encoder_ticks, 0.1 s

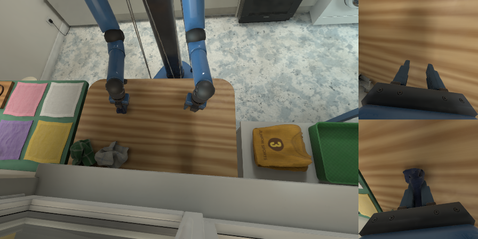R joints -14 7 93 -17 -103 8, 471 -183 208, 1 -29 -96, -4 96 -29, 19. L joints 9 11 93 18 -109 -12, 488 215 239, -5 -31 -95, 13 94 -31, 44. Torso joints 717. Base. Camera 812 276 1028, -31 -14 -94, -8 99 -12
1888,2128,3104,1855,878,2144,19,2155,2174,3105,2257,810,1913,44,717,0,0,2048

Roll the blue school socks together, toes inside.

1909,2123,3108,1929,897,2140,18,2155,2174,3105,2257,810,1913,44,717,0,0,2048
